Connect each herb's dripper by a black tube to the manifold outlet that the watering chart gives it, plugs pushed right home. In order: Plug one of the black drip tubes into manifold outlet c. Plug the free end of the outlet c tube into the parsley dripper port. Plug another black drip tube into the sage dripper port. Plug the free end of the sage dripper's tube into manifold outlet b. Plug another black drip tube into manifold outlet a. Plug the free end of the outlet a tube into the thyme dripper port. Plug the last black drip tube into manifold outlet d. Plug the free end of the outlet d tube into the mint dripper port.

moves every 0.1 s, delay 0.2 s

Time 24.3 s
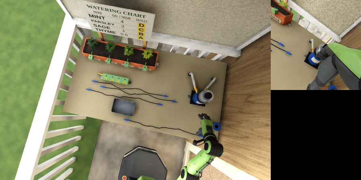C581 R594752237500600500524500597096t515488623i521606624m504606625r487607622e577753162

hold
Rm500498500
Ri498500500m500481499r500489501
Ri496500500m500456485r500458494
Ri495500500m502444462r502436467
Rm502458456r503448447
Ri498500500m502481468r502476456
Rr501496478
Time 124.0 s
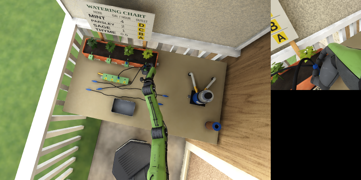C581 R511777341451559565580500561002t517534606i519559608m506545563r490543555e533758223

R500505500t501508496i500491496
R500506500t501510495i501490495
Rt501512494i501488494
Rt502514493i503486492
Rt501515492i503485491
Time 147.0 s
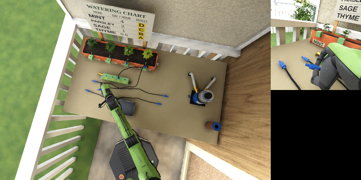C581 R432796301458589520485471595002t517535606i519557608m506545562r490543555e492776204

R530482491513495487500t502514493i501485490
R531484491513495486500t502516492i502484489
R532486491512495486500
R534487492511496485500
R534488492511496484500
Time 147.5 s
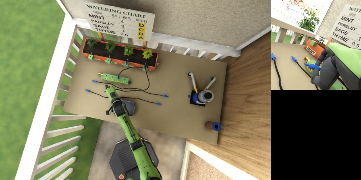C581 R448786297475588539467454582001t517535605i518557608m506545562r490543555e501783197

R535490492510497484500t502512494i503487492
R535492493509497484500t502509496i502490494
R535493493508497483500t502506498i502492496
R536493493508498483500
R537494493507498482500t501507497
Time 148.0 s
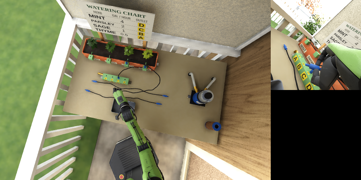C581 R467780293497583555448452570002t517535605i518557608m506545562r490543555e514787194

R537495494506498482500
R538496495505499482500
R540497495504499482500
R541498495504499481500
R543498496503500481500
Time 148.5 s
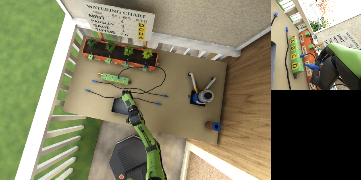C581 R488777290520573565432463563002t518534606i520557608m506545562r490543555e531787193

R545499497502501482500
R548500498500503482500
R551501499499504483500
R553501501498506485500
R553502501498508488500
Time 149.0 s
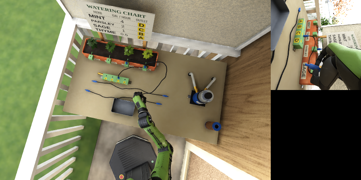C581 R512776289544560567424485563002t518534606i520557608m506545562r490543555e554781192

R546502502498508492500
R535501502499507496500
R519500502
R507499501500502499500
hold
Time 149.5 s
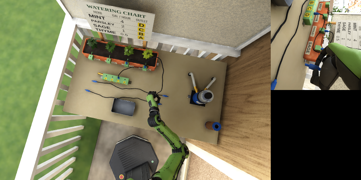C581 R536777289560554559431498572002t518534606i520557608m506545562r490543555e571769192

hold
R499500500
hold
hold
R500500500500500500500
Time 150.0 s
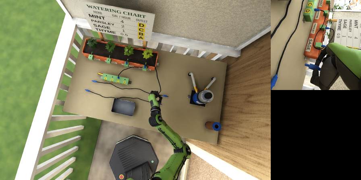C581 R536777290561553558431499573002t518534606i520557608m506545562r490543555e571770193

hold
B500500501
B500500508
B500500521
R498500500 B500500535
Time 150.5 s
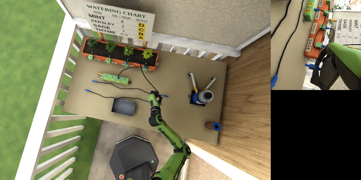C581 R536777290561553559431499573002t518534606i520557608m506545562r490543555e571769193

B500500546
B500500556
R499500500 B500500565
B500500572
R498500500 B500500577
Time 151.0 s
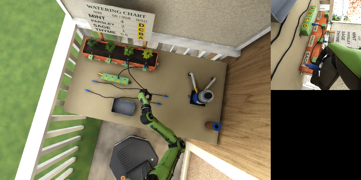C581 R510777295551554567421499561002t518534606i520557608m506545562r490543555e557770206

B500500579
B499500578
B499500575
B500500571
B500500564
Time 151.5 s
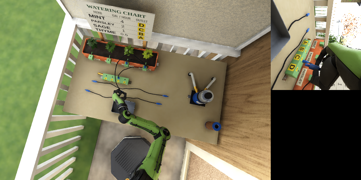C581 R462777294530554579407499536002t518534606i520557608m506545562r490543555e531770222

R500500500 B500500555
B500500544
B500500532
R501500500 B499500519
hold
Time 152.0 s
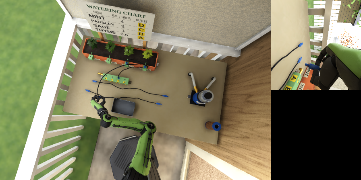C581 R428777285514554583401499517002t518534606i520557608m506545562r490543555e512770228

R502500500
hold
hold
hold
hold
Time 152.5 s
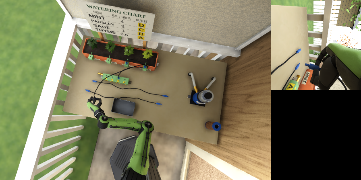C581 R425777283512554584401499514002t518534606i520557608m506545562r490543555e512769229

hold
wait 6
R507500500500502499500
R516500501499505499500
R526501503499508497500
R533502504498510496500
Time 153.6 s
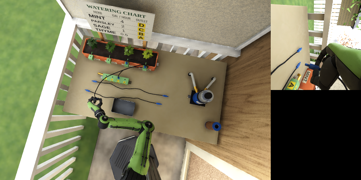C581 R428777284515554583402500518002t518534606i520557608m506545562r490543555e515767230

R541504505499513494500
R547504506499516492500t501509496i501490495
R549504507500517491500t501511495i501489494
R548504507501517491500t501512494i501487492
R546504506501518492500t502514493i502486491
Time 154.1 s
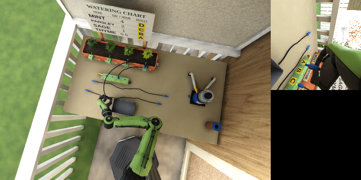C581 R451779286540552575409511541002t517534606i520557609m506545562r490543555e526753237

R545504506502518492500t503515492i502485490
R545504506503518493500t503517491i501484489
R544504506504518493500
R543504505504518494500
R542504504505518494500
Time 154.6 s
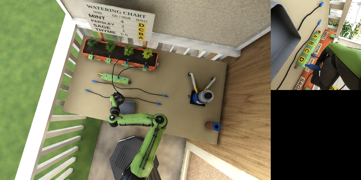C581 R476781289568541560429519567001t517535606i519557608m506545562r490543555e532741240

R541503504506518495500
R540503504506518496500
R534502504506515497500
R525502502505511498500t503515492i503485490
R514500501503506499500t503514494i503486492
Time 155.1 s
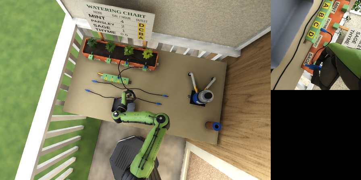C581 R497782291587530540455516588001t517535606i519557608m506545562r490543555e534736241

Rt502509496i502490495
Rt502508497i502491496
Ri502491495
hold
hold
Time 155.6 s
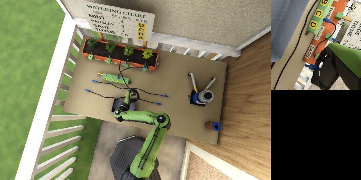C581 R501782291589528536459514590002t517534606i519557609m506545562r490543555e535735241

hold
R499500499
hold
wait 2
B500500505
B500500518
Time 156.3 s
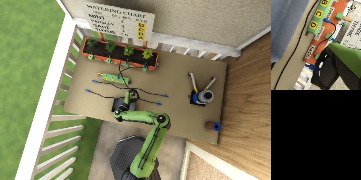C581 R501782291589529536459514590002t517534606i519557609m506545562r490543555e535736241

B500500536
R498499500 B500500551
B500500562
B500500566
B500500563
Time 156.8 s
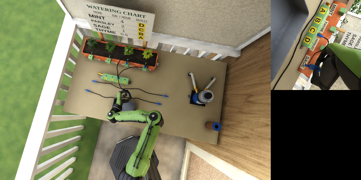C581 R478782291583529548447514584002t517534606i519557609m506545562r490543555e518736246

B500500554
B500500541
B500500523
B504500508
R502501500 B516500504
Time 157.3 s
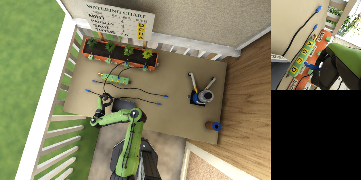C581 R449782286574529561433514573002t517534606i519557609m506545562r490543555e497736249

B532500507
B546500510
B552500512
B549500512
B538500510
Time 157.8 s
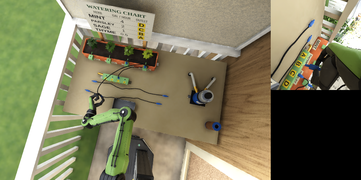C581 R427783288572529564431514571002t517534606i519557609m506545562r490543555e476735252

B522500506
hold
hold
hold
hold
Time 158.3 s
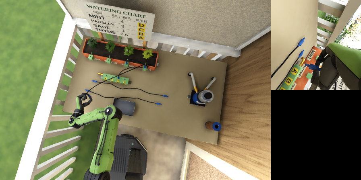C581 R413783288571529565430514570002t517534606i519557609m506545562r490543555e463736253

hold
hold
hold
hold
hold
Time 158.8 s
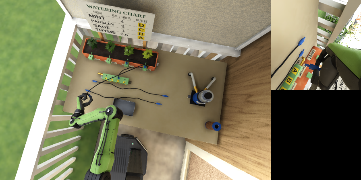C581 R414783288570529565430514570002t517534606i519557609m506545562r490543555e463736253

R500496503502499498500
R502491508504499496500
R504485516506500493500
R506481523508502492500
R510478532510506492500
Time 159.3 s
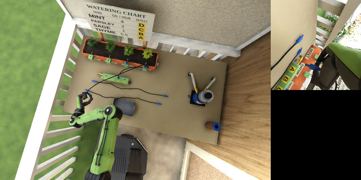C581 R414779291571521567430514570002t517534606i519557609m506545562r490543555e462732254

R516476539511510493500
R520477540511514495500t501510496i501490494
R522479537509515498500t502511495i502488493
R524482533508516501500t502513494i503487492
R527485530507517502500t502515493i503485491
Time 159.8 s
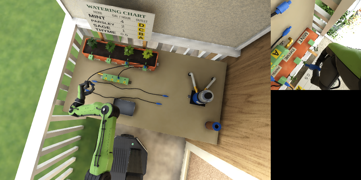C581 R423767310585502553447507584002t517534606i519557609m506545562r490543555e458726256

R529488525506517503500t502516491i502484489
R529492521505517504500t503518490i504483488
R529498516503517506500
R528503512502517507500t503517491
R527509508501516507500
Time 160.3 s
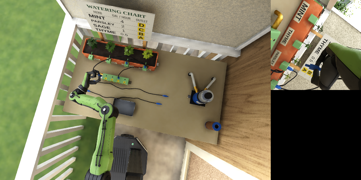C581 R438761322597505524476496597001t517535606i518557608m506545562r490543555e457730255

R526514506500516508500t502515492i503484490
R522522504499515510500t502511495i502488493
R517527504498512511500t502509496i502490494
R511527504497509511500t502508497i499491495
R507524503498506510500t502509496
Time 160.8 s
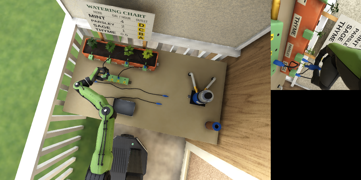C581 R451771324598521496505496600001t516535606i525556609m506545562r490543555e453738253

R503518502498504507500i499490494
R502512502499502505500t502509496i501491495
hold
hold
R499500500
